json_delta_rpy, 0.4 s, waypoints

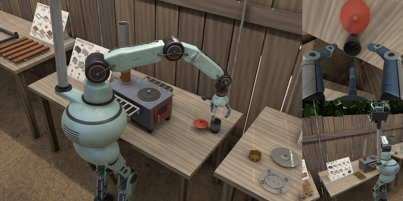R 466 -449 781, 0 0 -100, 100 1 0, 84, tips 0 -50 147, 43 25 147, -43 25 146. Base. Camera -899 -1005 1902, 65 49 -58, 61 -79 0

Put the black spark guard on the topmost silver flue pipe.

{"arm": {"position": {"x": 0.2, "y": 0.7, "z": -7.1}, "rotation": {"roll": -0.5, "pitch": -0.4, "yaw": -0.2}, "grip": 0.58, "thumb": {"thumb_x": 0.0, "thumb_y": 2.4, "thumb_z": 0.0}, "index": {"index_x": -2.0, "index_y": -0.9, "index_z": 0.0}, "middle": {"middle_x": 1.9, "middle_y": -1.5, "middle_z": 0.0}}}
